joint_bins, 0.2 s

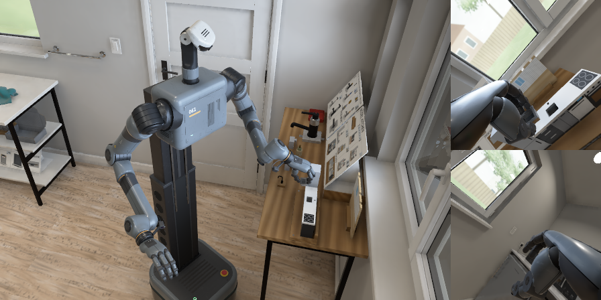R joints -42 13 8 114 -6 8 26, 401 -441 1074, 70 -13 -70, 69 -13 71, 63, tips 17 7 124, 27 86 125, 6 86 125, -16 86 121. L joints -16 38 -28 121 -26 -75 70, 442 320 1048, 10 25 -96, -85 -47 -21, 26, tips 17 -24 123, 25 -67 124, 6 -66 125, -14 -43 56. Torso joints 905. Base. Camera 1100 -911 2240, -54 58 -61, 72 69 2

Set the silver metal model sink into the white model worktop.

128 128 128 129 128 127 128 167 128 128 128 128 128 128 128 128 128 128 128 128 143 122 121 101 124 141 133 29 128 128 128 128 128 128 128 128 128 128 128 128 127 128 128 128
